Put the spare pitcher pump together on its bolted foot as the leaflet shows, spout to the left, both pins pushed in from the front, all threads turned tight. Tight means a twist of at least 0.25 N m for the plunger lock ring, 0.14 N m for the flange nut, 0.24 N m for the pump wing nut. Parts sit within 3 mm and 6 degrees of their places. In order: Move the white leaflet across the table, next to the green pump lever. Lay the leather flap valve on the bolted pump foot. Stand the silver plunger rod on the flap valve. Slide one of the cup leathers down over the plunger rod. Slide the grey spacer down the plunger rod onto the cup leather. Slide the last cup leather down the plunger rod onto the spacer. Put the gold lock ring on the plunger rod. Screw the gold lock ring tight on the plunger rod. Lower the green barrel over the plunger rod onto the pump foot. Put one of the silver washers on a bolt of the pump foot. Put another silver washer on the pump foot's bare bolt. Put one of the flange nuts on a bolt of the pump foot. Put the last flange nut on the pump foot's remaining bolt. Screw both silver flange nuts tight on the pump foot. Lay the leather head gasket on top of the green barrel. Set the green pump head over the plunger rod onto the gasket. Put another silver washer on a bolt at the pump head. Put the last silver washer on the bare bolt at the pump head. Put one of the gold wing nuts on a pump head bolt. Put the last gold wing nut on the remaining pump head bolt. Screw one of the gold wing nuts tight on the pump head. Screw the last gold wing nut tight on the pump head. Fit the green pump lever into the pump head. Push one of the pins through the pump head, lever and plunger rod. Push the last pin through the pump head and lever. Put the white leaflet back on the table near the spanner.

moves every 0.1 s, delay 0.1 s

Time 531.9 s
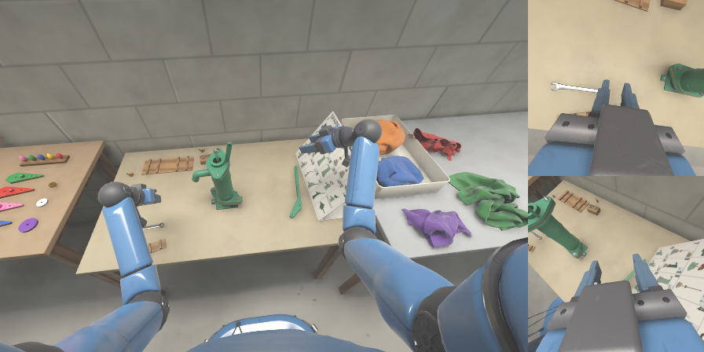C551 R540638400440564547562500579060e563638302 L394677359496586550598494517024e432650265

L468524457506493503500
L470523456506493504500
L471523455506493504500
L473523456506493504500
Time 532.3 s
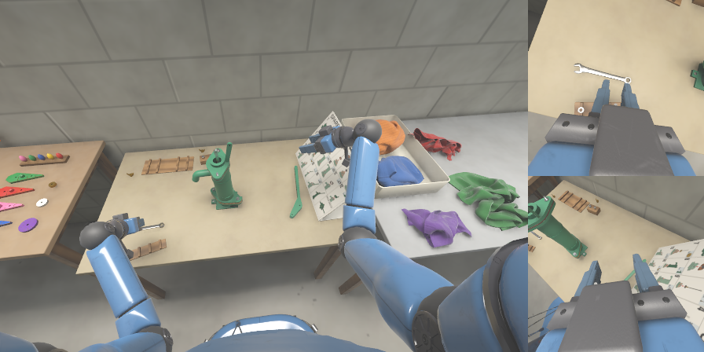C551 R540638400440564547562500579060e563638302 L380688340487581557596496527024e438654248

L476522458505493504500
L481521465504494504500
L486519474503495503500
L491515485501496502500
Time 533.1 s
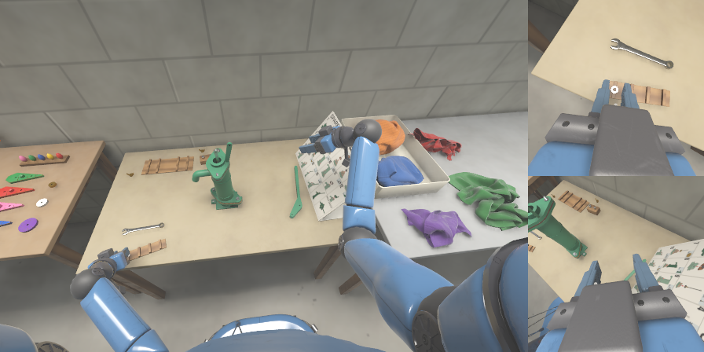C551 R540638400440564547562500579060e563638302 L368701320474574562592500539024e448656235

hold
hold
L500506502
L499512504
L498514506
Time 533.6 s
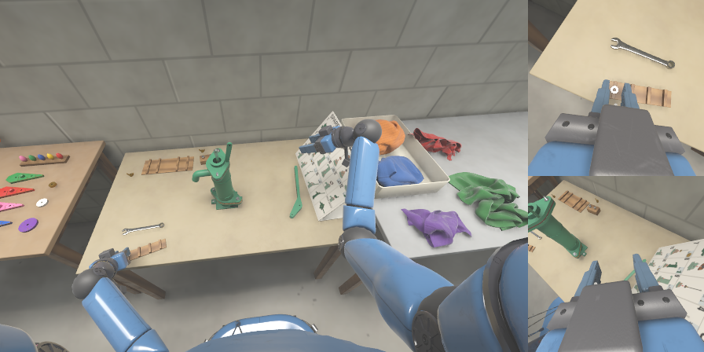C551 R540638400440564547562500579060e563638302 L368704321474574561592500539024e447656236

L498514506
L499513505
L499509503
L499504501
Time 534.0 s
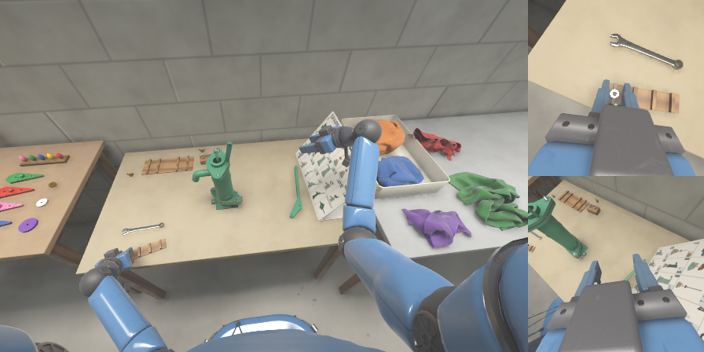C551 R540638400440564547562500579060e563638302 L368709323474574561592500539024e445656237

hold
hold
L500499500500500500497
hold
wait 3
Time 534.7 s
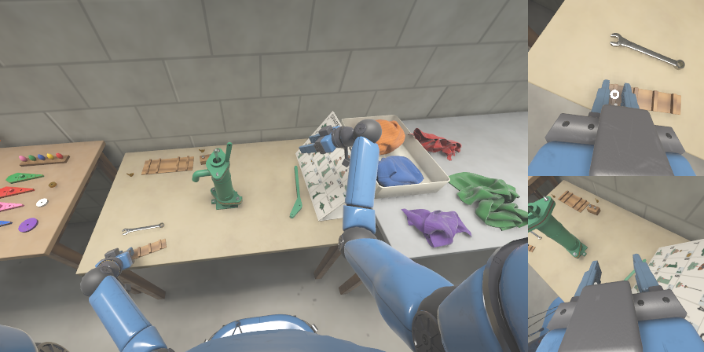C551 R540638400440564547562500579060e563638302 L367710323474574561592501539021e445656238

L500500499500500500497
hold
L501500500500500500497
hold
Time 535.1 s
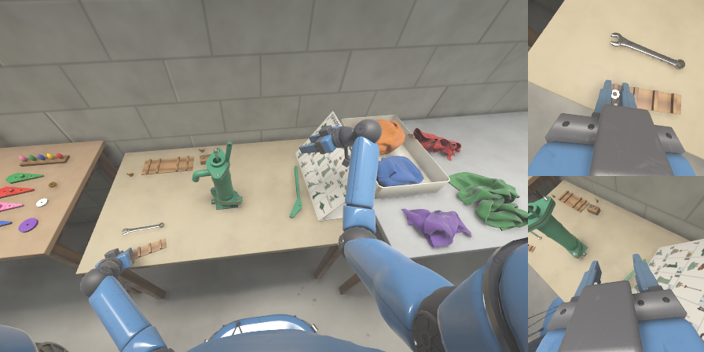C551 R540638400440564547562500579060e563638302 L367710323474574561592501539016e445656237

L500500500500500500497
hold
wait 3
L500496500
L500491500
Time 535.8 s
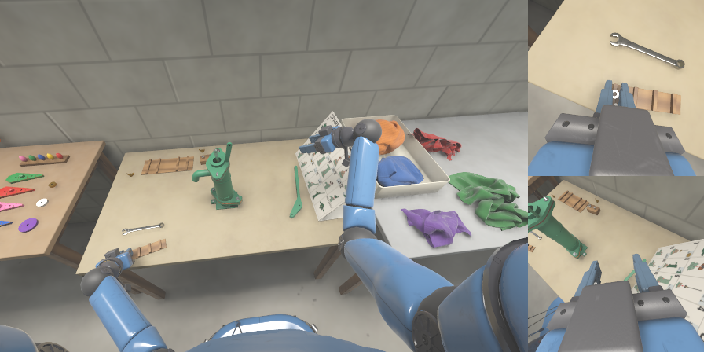C551 R540638400440564547562500579060e563638302 L367710323474574561592500539015e445656237

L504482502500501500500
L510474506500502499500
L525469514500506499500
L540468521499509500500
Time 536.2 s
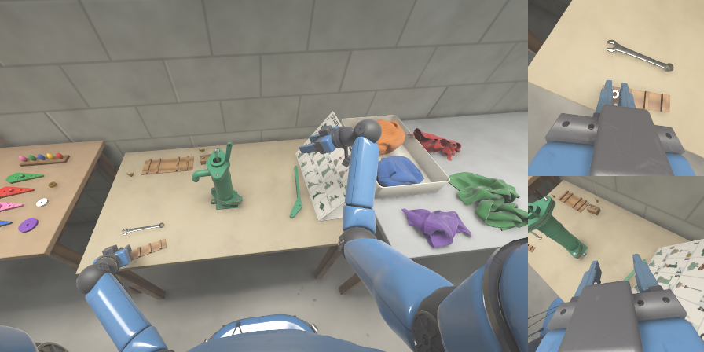C551 R540638400440564547562500579060e563638302 L371700325476575562593500536016e446656236

L546468524498510500500
L547467526499511500500
L547466526500511500500
L546466526500510500500
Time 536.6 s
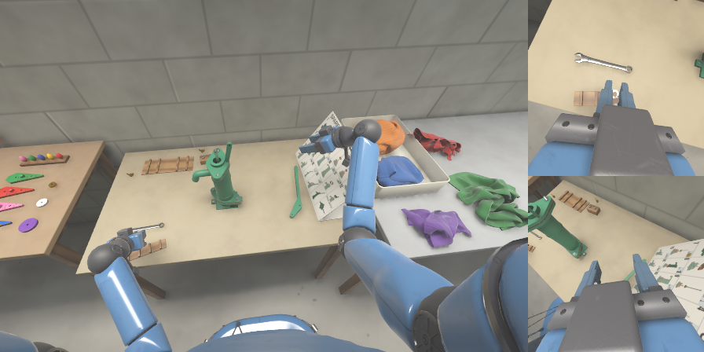C551 R540638400440564547562500579060e563638302 L391686336485576563598501522015e447656236

L545465526500509500500
L545464526500508500500
L545464526500507500500
L545464526501507500500
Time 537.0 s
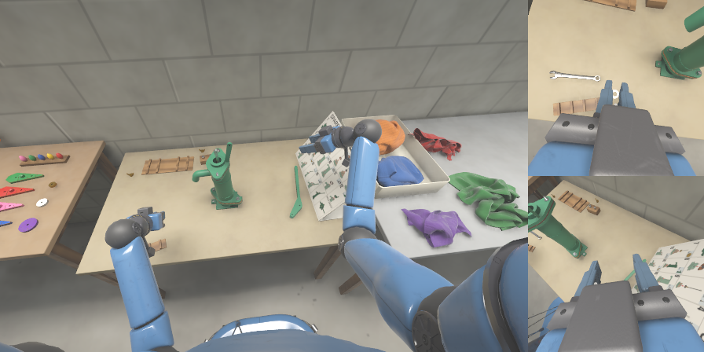C551 R540638400440564547562500579060e563638302 L411670347492576565600502509015e444655242

L545464526501507500500
L545463525501506500500
L545464524501506500500
L546466523501506499500
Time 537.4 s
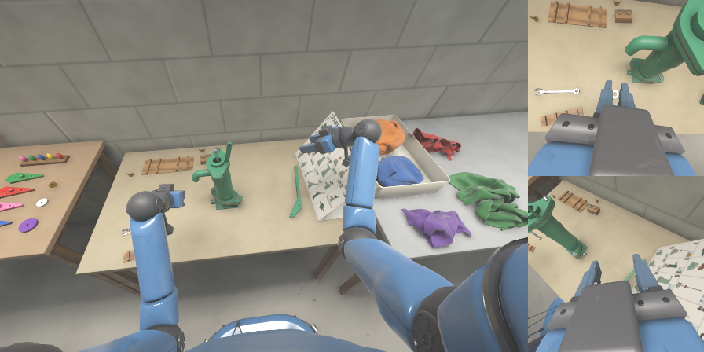C551 R540638400440564547562500579060e563638302 L431654358498575566600503500015e444653256

L548469522501506498500
L547473520501506498500
L541480518500505499500
L533489515500504499500
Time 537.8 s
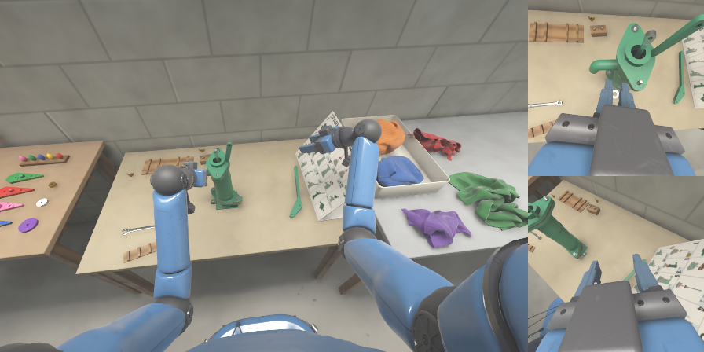C551 R540638400440564547562500579060e563638302 L452641368505574567600501492015e448649270

L521498511
L509504507
L502504503
hold
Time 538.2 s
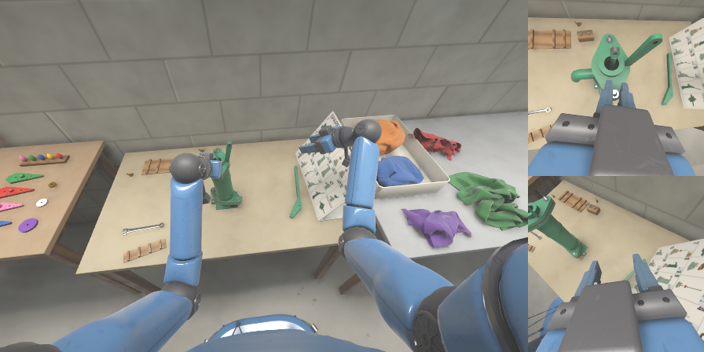C551 R540638400440564547562500579060e563638302 L460641373507574566599500489015e450648272

hold
hold
hold
hold
hold
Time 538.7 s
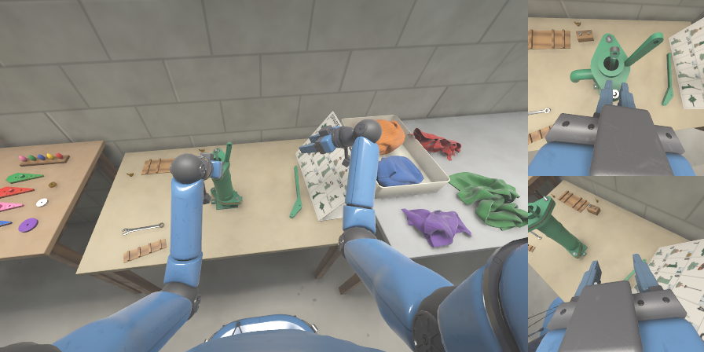C551 R540638400440564547562500579060e563638302 L460641373507574566599500489015e450648272

L500502501
L501504502
L501505502
L500505501
L500505500
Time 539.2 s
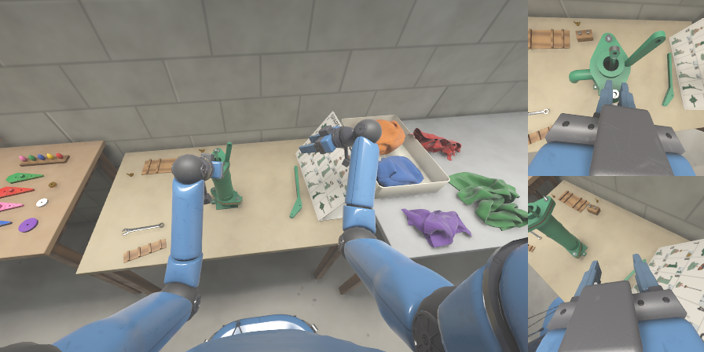C551 R540638400440564547562500579060e563638302 L460643373507574566599500489015e450648272

L500504500
L500503500
hold
L500503500
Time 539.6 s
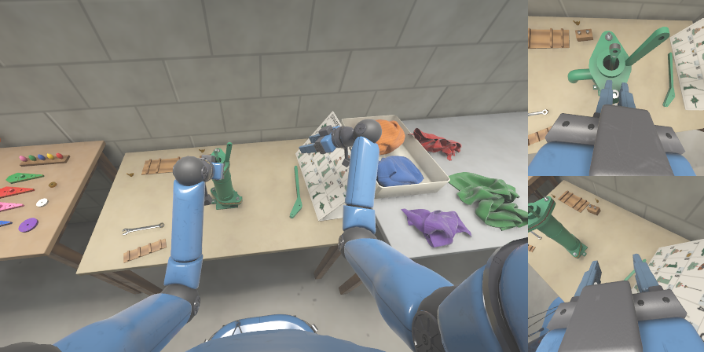C551 R540638400440564547562500579060e563638302 L460644374507574567599500489015e450649271

hold
hold
hold
hold
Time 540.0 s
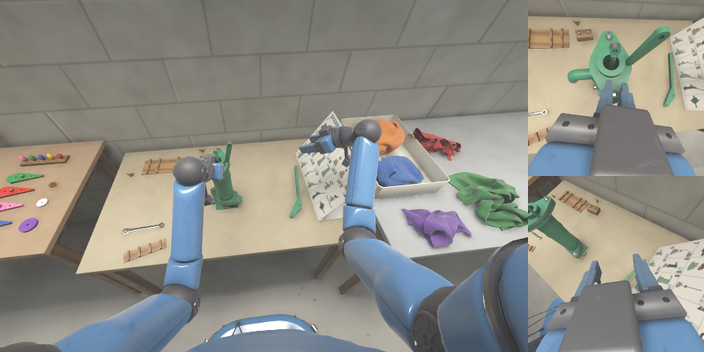C551 R540638400440564547562500579060e563638302 L460644374507574567599500489015e450649271

L500498500
L500495499
L500492500
R500499500 L500492500
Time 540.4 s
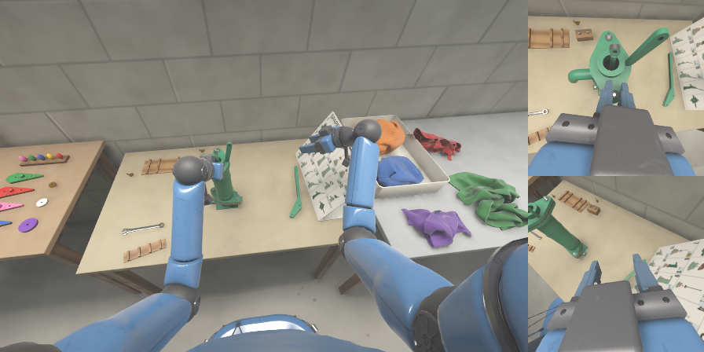C551 R540638400440564547562500579060e563638302 L460643373507574566599500489015e450648272

L500494499
hold
hold
hold
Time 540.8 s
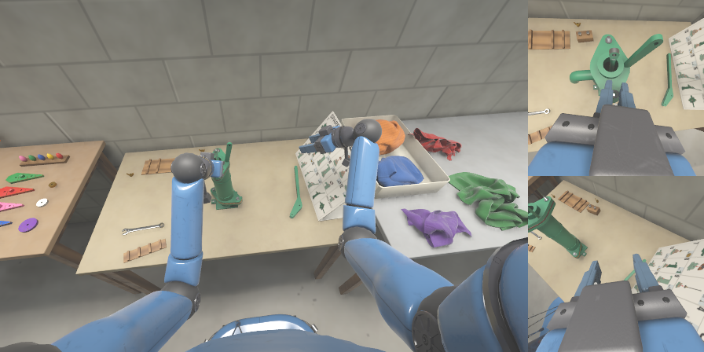C551 R540638400440564547562500579060e563638302 L460641373507574566599500489015e450648272

hold
L500500500
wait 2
L500500500502500499500
L500500500505500499500
L499500499507500499500
L500500499508500498500
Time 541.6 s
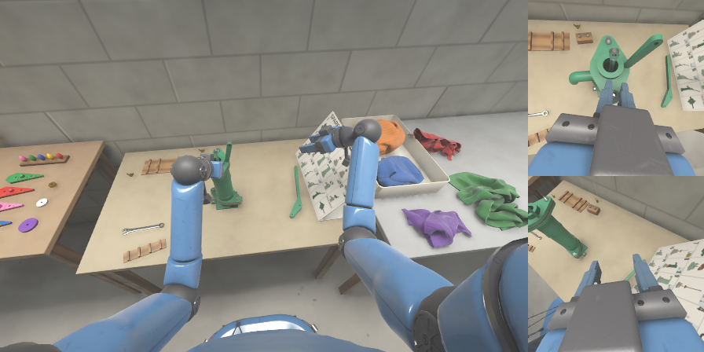C551 R540638400440564547562500579060e563638302 L460641373508572569599500489015e450649270

L500500499509500498500
L499501499509500498500
L499501499509500498500
L500500500509500498500
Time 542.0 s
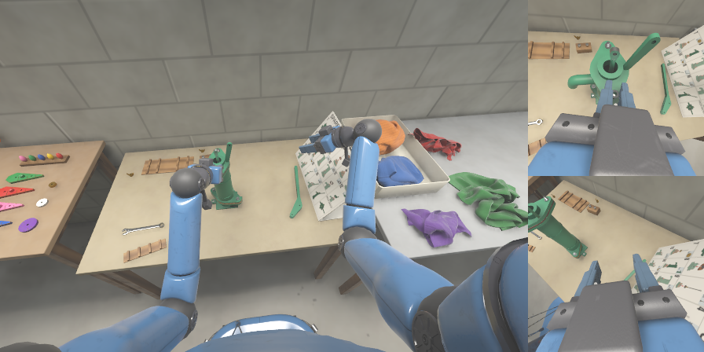C551 R540638400440564547562500579060e563638302 L460642373510561579599498489015e449652260

L500500499508500498500
L500500499505500499500
L500500499503500499500
L500500500
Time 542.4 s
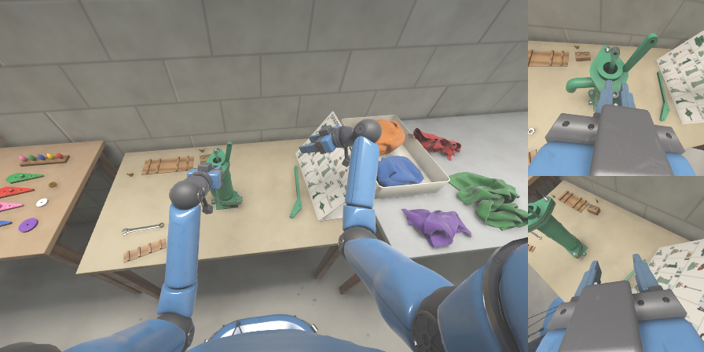C551 R540638400440564547562500579060e563638302 L460642373511553584599497489015e448653256

hold
hold
hold
L500501499
L500503499
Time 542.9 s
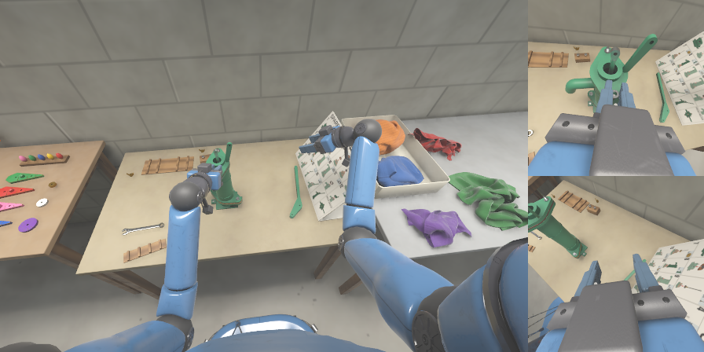C551 R540638400440564547562500579060e563638302 L460642373512552585599497488015e448654255

L500505500
L500505500
L500503500
L500503500
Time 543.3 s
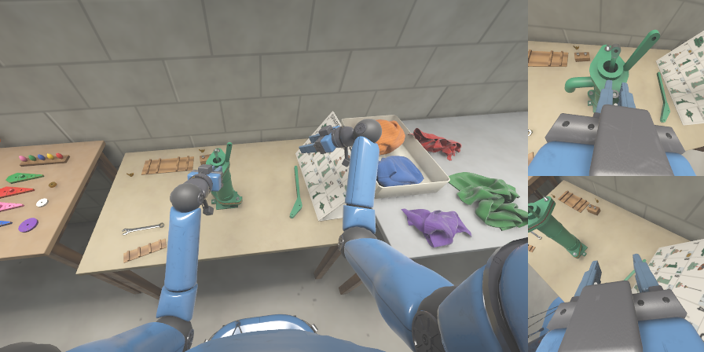C551 R540638400440564547562500579060e563638302 L460644373512552585599497488015e448654254

hold
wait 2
L500500500
L500501500500500500506
hold
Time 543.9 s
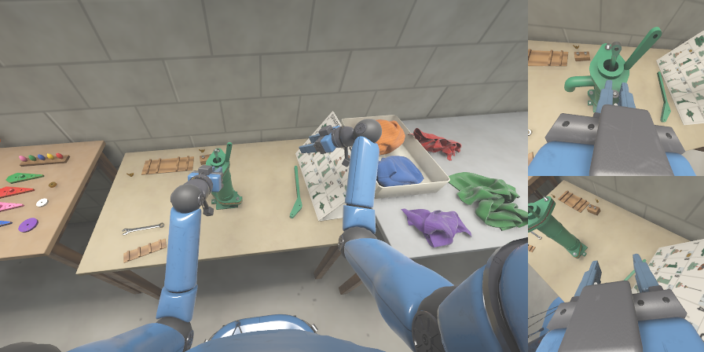C551 R540638400440564547562500579060e563638302 L460645373512552585599497489015e448654254

hold
hold
hold
hold
R505499494500501501500 L499495493
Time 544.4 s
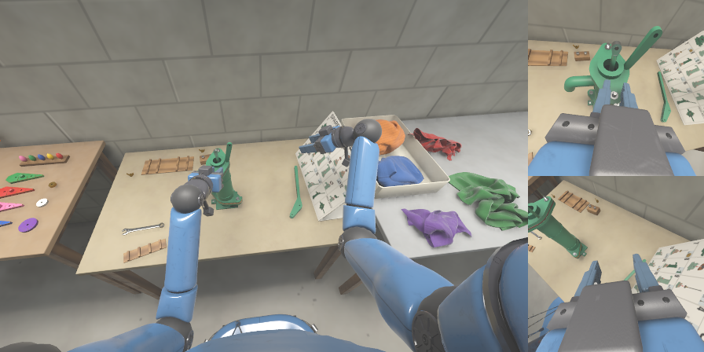C551 R540638400440564547562500579060e563638302 L460645373512552585599497488021e448654254

R512498487501502501500 L497491485
R522496476501503502500 L491489480499499500500
R530494467502504503500 L483491477499497500500
R535493461503506504500 L466499477498492500500
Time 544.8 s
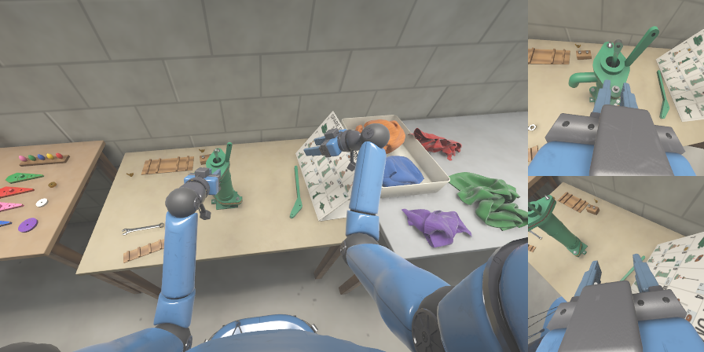C551 R546637394440563550564500577060e565641297 L458642367511552584599497489021e448654251

R536493458503507504500 L449507479497487500500
R536493458503508504500 L441512479497485500500
R535493458503509504500 L440514477496484500500
R534493459504510503500 L440514474496483500500
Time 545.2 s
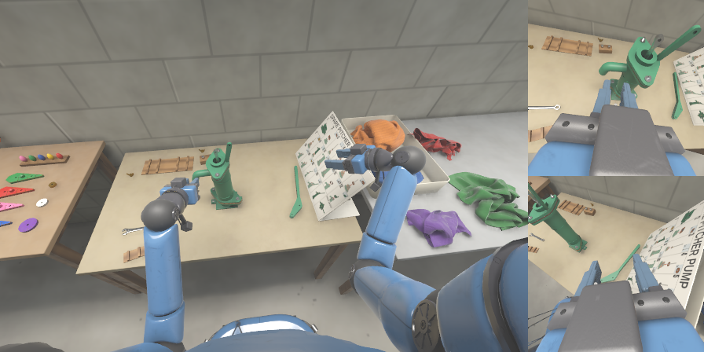C551 R562634376443557559572500569060e569648282 L438644358497555583600496506021e446655242

R532493461504511502500 L441513473496483500500
R527494467503509502500 L441512473496484500500
R521495474502507501500 L440511473496484500500
R514497483501505500500 L441510473497483501500
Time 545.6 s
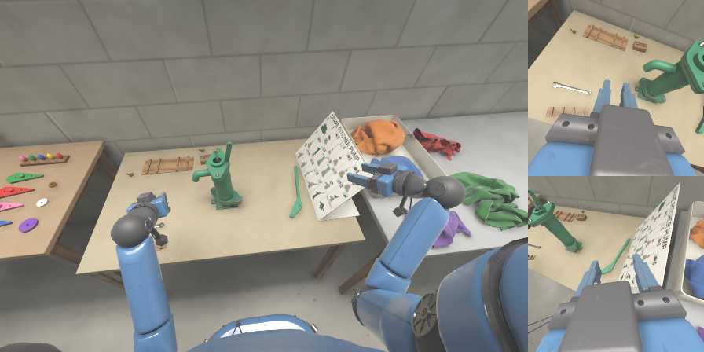C551 R576631359451551570582500557060e568652269 L412649346478560577595497530021e447656236

R508498490500503500500 L444509474497484501500
R504499496 L453507478497486500500
L462505482498489500500
L474503488499492501500
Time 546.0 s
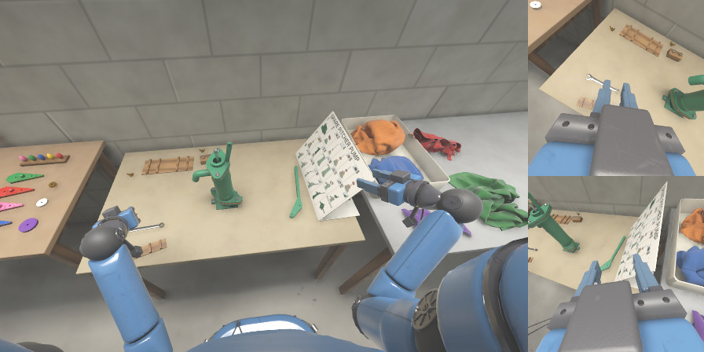C551 R580630354454550573585499553060e568653265 L386654333461564566585498552021e447656236

L484501493499495501500
L492500497
L498500499
hold
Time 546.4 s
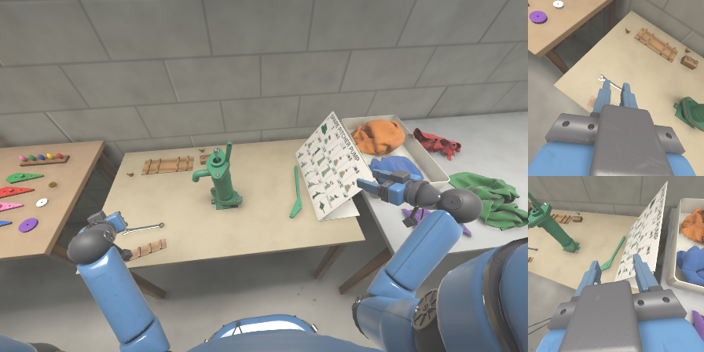C551 R580630354454550573585499553060e568653265 L380654330456564563582500557021e446656237

hold
B500500499
B504504492
B512510479
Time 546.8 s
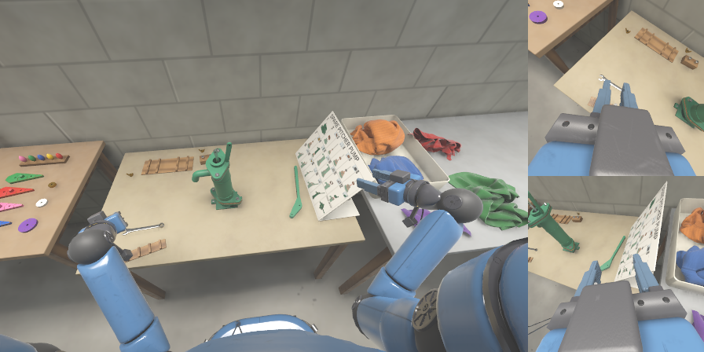C551 R580630354454550573585499553060e568653265 L380654330456564563582500557021e446656236

B521516465
R497500503500501500500 L497503503 B528521454
B533525446
R499501502500500500500 B536527442
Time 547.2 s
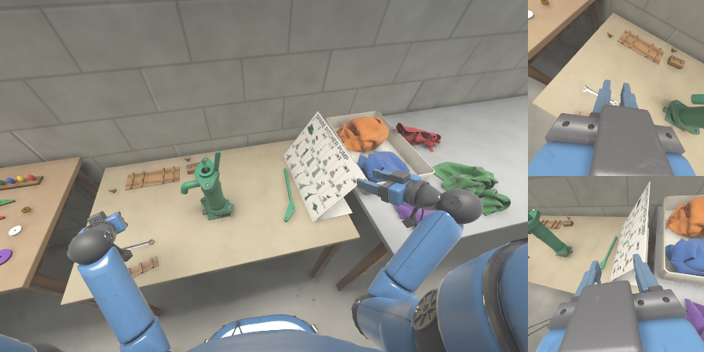C551 R580630354455550574585499552060e567653265 L380654330456564563582500557021e447656237

B535526442
B532524446
B527520455
B520515466
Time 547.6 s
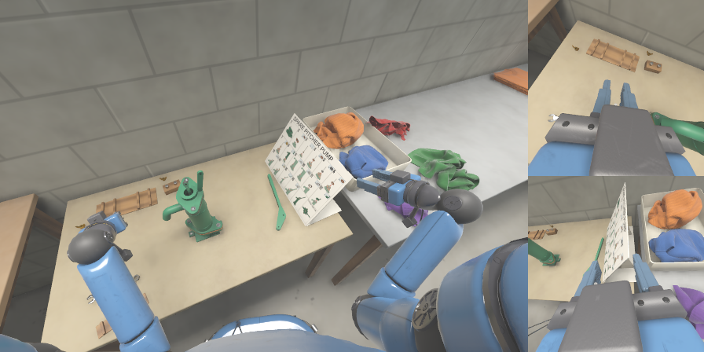C551 R580630354455550574585499553060e569653264 L380655330456564563582500557021e448656234

B511509480
B504505490
B505509486
B511518471
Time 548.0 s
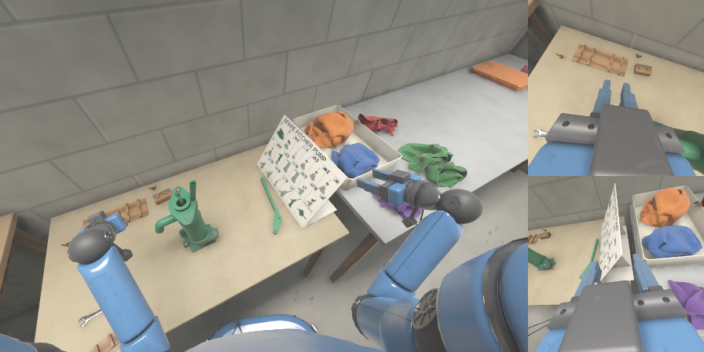C551 R580630354454550574585500553060e566653265 L380654331456564563582500557021e446656237

B518528456
B523536445
B526540438
B526540436
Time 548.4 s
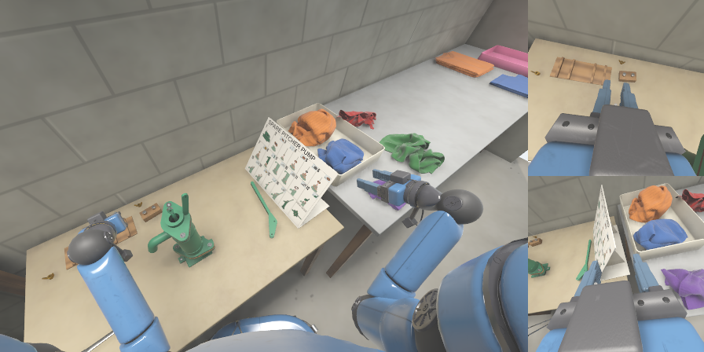C551 R580630354455550574585499553060e569653265 L380654330456564563582500557021e449656234

B524537441
B520531449
B515523462
B508513478
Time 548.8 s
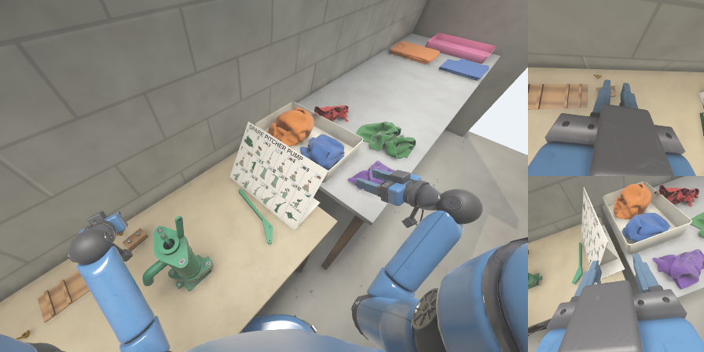C551 R581630354455550574585499553060e569653265 L380655330456564563582500557021e448656235

hold
hold
hold
hold
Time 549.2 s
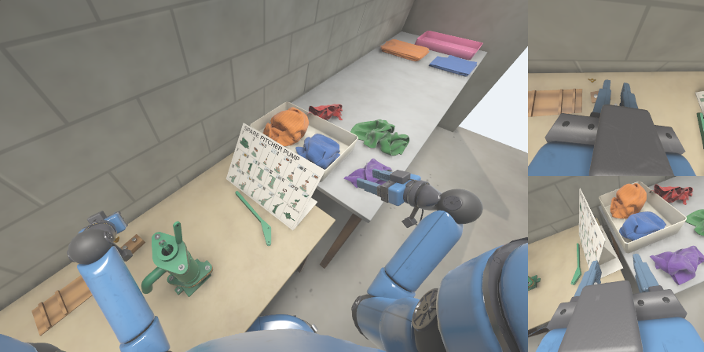C551 R580630354455550574585499553060e567653265 L380654330456564563582500557021e446656237

hold
hold
hold
hold
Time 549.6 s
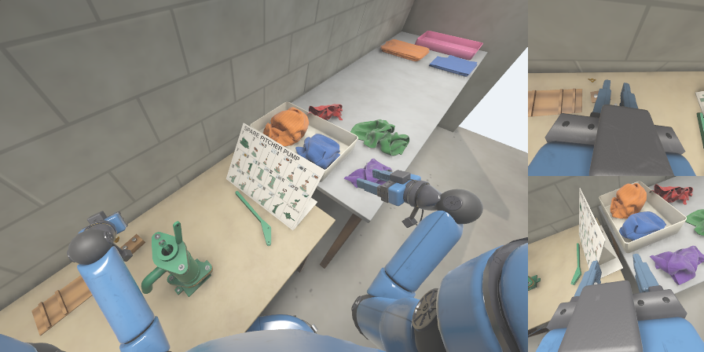C551 R580630354455550574585499553060e568653264 L380655330456564563582500557021e447656236

hold
L495504500499497498500
L487510502498493494500
L478518503496487490500
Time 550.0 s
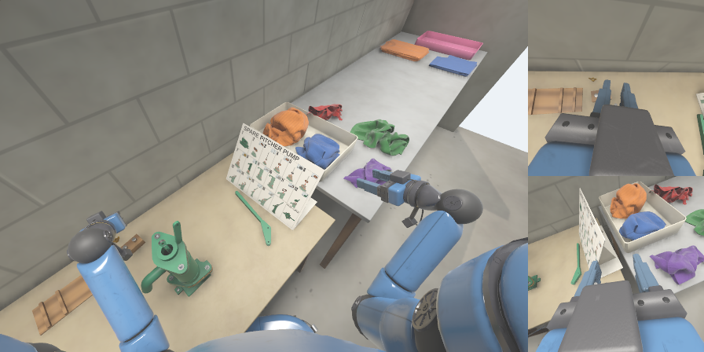C551 R580630354455550574585500553060e567653265 L377656331456567560579497562021e444656239

L470524503494481486500
L467526503494477483500
L467526502494476483503
L468526501494476483500
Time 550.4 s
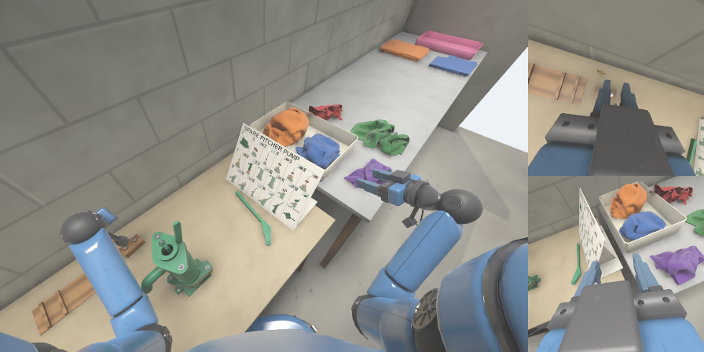C551 R580630354455550574585499553060e567653265 L365666332457580542557488582021e437654249

L470525500495475484505
L473525500496474485500
L477526500496473487506
L483525502495472490500
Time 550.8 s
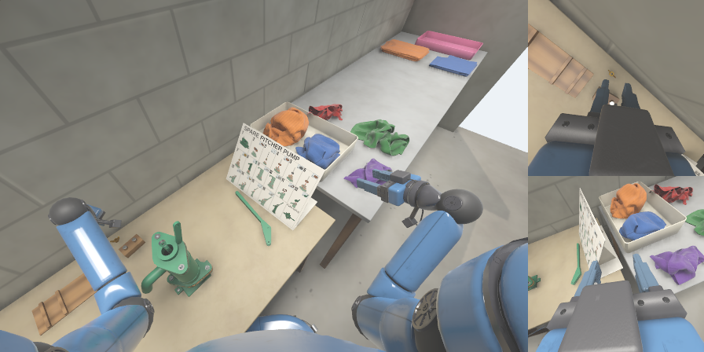C551 R580630354455550574585499553060e567653265 L351680332467593517512486598027e422647264

L489525505495472493500
L495524506494471496500
L499523507493471498500
L502522507494472501500
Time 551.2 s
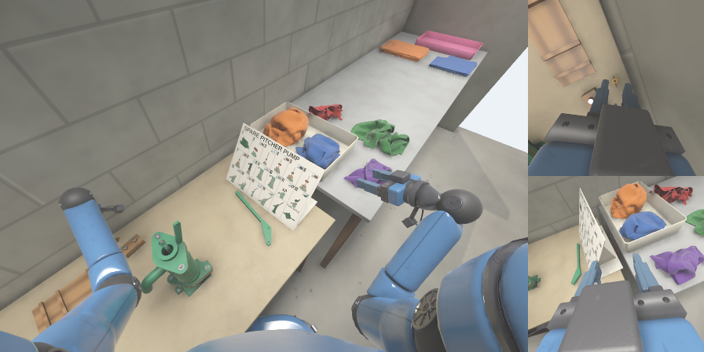C551 R580630354455550574585499553060e567653265 L348690334472596497472494596027e416642273

L504521505494474504500
L504518503495480505500
L502515501497487504500
L501513500498493502500
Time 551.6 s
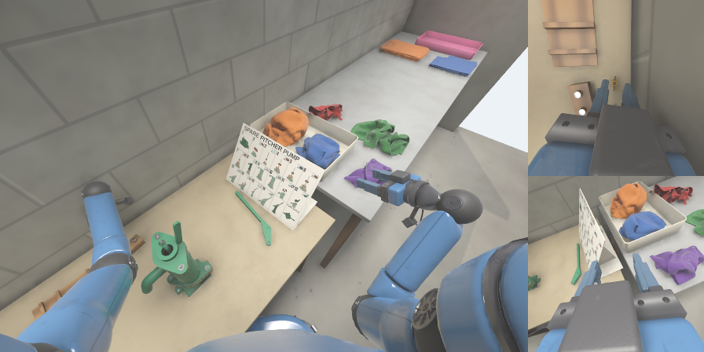C551 R580630354455550574585499553060e567653264 L349700336471593478439500579027e412633284

L501509499499497501500
L500504499
hold
hold
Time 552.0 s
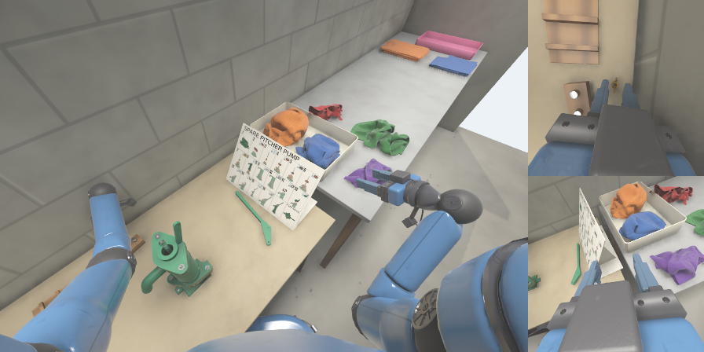C551 R580630354455550574585499553060e567653265 L349702336470593476437500578027e412633286

hold
hold
L499504499500499500500
L498509499500498499500
L496513498500498499500
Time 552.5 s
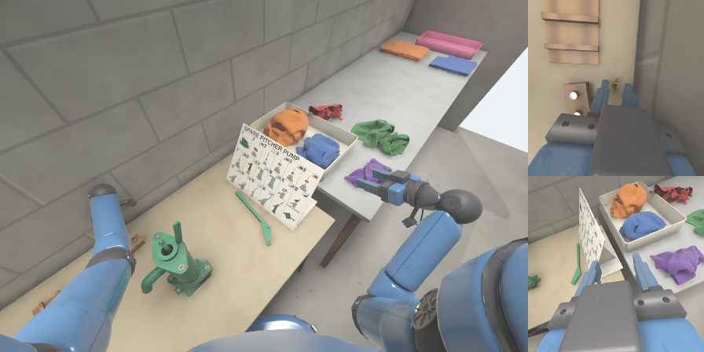C551 R580630354455550574585499553060e567653265 L349705336471593476436500577027e411631286

L496515498500498500500
L497515498
L498513499
L499509499501500500500
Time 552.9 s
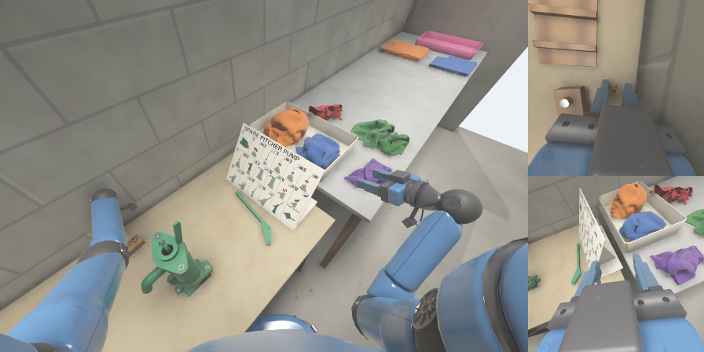C551 R580630354455550574585499553060e567653265 L348711335472593475435501576027e409629288

L500505499
hold
hold
L500500500500500500495
hold
